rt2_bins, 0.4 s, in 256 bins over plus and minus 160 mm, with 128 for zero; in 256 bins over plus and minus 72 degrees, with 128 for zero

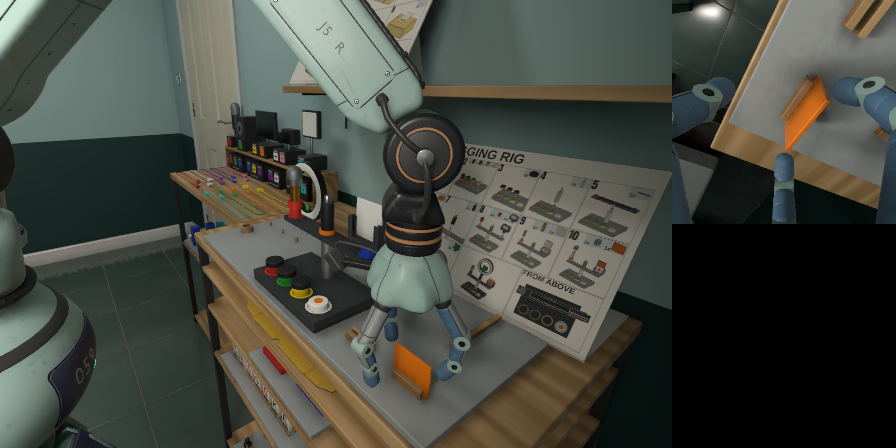R 471 -203 888, 0 0 -100, 95 31 0, 80, tips 0 -48 146, 41 24 146, -42 24 146. Base. Camera 281 -512 1195, 30 89 -35, 95 -32 1

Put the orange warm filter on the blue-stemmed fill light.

0 128 128 122 128 128 128 113 128 130 128 126 127 128 129 127 128 128 128 128
